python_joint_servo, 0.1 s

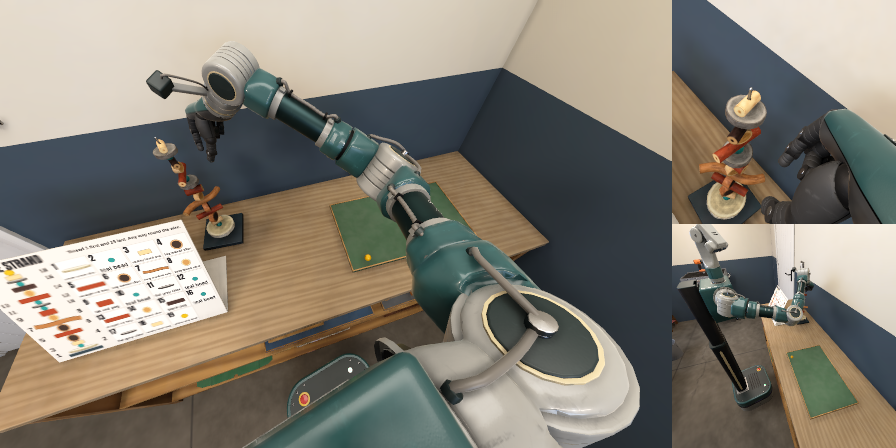R joints 70 22 -49 85 57 -75 38, 655 31 355, -3 33 -94, 96 28 7, 19, tips 15 23 125, 15 72 126, 7 43 74, -10 40 66, -22 39 59. Torso joints 727. Base. Head -28 55. Camera 119 -36 688, 51 -27 -82, -46 -89 0
arm.servo_j([1.222, 0.391, -0.863, 1.492, 1.002, -1.311, 0.670])
arm.gripper.move(0.019)
arm.move_thumb(0.015, 0.023, 0.125)
arm.move_index(0.015, 0.072, 0.126)
arm.move_middle(0.007, 0.043, 0.074)
arm.move_ring(-0.010, 0.040, 0.066)
arm.move_little(-0.022, 0.039, 0.059)
torso.move(0.727)
base.move(0.000, 0.000, 0.000)
head.move(-0.481, 0.955)

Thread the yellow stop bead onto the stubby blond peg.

arm.servo_j([1.123, 0.523, -0.838, 1.628, 1.088, -1.287, 0.591])
arm.gripper.move(0.013)
arm.move_thumb(0.015, 0.027, 0.124)
arm.move_index(0.015, 0.066, 0.125)
arm.move_little(-0.021, 0.039, 0.060)
head.move(-0.480, 0.955)
